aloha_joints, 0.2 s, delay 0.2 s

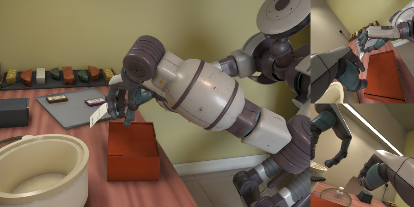R joints 105 13 -72 106 -26 -97 77, 848 107 186, 85 -13 -51, 48 -18 86, 0, tips 21 50 152, 30 64 154, 5 69 153. L joints 119 44 -54 75 105 -87 -41, 856 250 192, 3 -8 -100, -29 95 -9, 28, tips 21 -34 153, 30 -82 154, 6 -83 154. Torso joints 279. Base. Camera 1052 1159 613, -28 -88 -37, -96 28 5
[2.071, 0.768, -0.951, 1.301, 1.834, -1.512, -0.721, 0.24, 0.021, -0.034, 0.153, 0.030, -0.082, 0.154, 0.006, -0.083, 0.154, 1.835, 0.226, -1.258, 1.852, -0.455, -1.701, 1.341, 0.00, 0.021, 0.050, 0.152, 0.030, 0.064, 0.154, 0.005, 0.069, 0.153, 0.279, 0.000, 0.000, 0.000]

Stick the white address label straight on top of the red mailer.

[2.073, 0.767, -0.951, 1.301, 1.834, -1.512, -0.720, 0.24, 0.021, -0.033, 0.153, 0.030, -0.082, 0.154, 0.006, -0.083, 0.154, 1.831, 0.064, -1.342, 1.824, -0.567, -1.869, 1.322, 0.00, 0.023, 0.062, 0.148, 0.029, 0.054, 0.150, 0.006, 0.066, 0.152, 0.278, 0.000, 0.000, 0.000]
